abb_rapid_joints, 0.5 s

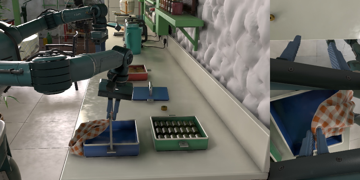R joints 100 42 -101 94 -75 90 -29, 459 -196 112, -17 3 -99, -97 17 17, 9. L joints 107 50 -92 92 -79 100 -161, 483 268 212, 0 0 -100, -41 -91 0, 60. Torso joints 507. Base. Camera 329 -1102 534, 21 92 -34, 97 -23 0
T_ROB_R: MoveAbsJ [99.5,42.2,-100.6,94.2,-74.7,90.1,-29.5], vmax, fine, tool0;
T_ROB_R: g_MoveTo 8.8;
T_ROB_L: MoveAbsJ [106.6,50.2,-92.0,92.5,-79.0,100.5,-161.3], vmax, fine, tool0;
T_ROB_L: g_MoveTo 60.4;
Set_torso [507.4];
Set_base [0.0,0.0,0.0];

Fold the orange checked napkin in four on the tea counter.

T_ROB_R: MoveAbsJ [94.7,37.0,-101.3,80.7,-76.1,88.9,-37.9], vmax, fine, tool0;
T_ROB_R: g_MoveTo 0.0;
Set_base [0.0,0.1,0.0];
